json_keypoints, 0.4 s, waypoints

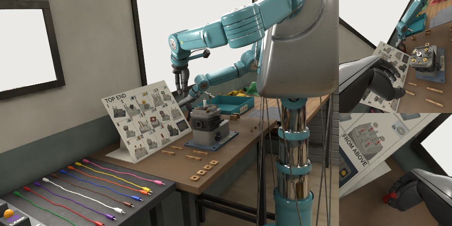R 547 -127 38, 0 0 -100, 100 0 0, 11, tips 15 32 124, 24 59 125, 6 58 125. L 390 270 272, 0 0 -100, -57 82 0, 29, tips 16 -25 124, 24 -69 125, 6 -68 125. Base. Camera -13 1304 498, 40 -88 -26, -92 -39 -10
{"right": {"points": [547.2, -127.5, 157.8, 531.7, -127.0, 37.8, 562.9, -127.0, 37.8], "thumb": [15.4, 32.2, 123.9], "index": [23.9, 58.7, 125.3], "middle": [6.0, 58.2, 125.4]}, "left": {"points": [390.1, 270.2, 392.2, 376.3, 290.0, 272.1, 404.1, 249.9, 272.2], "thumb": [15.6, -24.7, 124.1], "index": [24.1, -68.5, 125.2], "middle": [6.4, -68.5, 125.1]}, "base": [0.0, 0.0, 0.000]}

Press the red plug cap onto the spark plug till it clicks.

{"right": {"points": [547.3, -127.5, 157.8, 537.2, -126.9, 37.8, 557.2, -126.9, 37.8], "thumb": [16.5, 45.6, 119.8], "index": [22.0, 50.6, 122.2], "middle": [5.5, 50.2, 121.8]}, "left": {"points": [390.0, 270.2, 392.2, 376.2, 290.0, 272.1, 404.0, 249.9, 272.3], "thumb": [15.2, -24.4, 124.0], "index": [23.9, -68.6, 125.3], "middle": [6.5, -68.9, 125.2]}, "base": [0.1, 0.2, 0.000]}
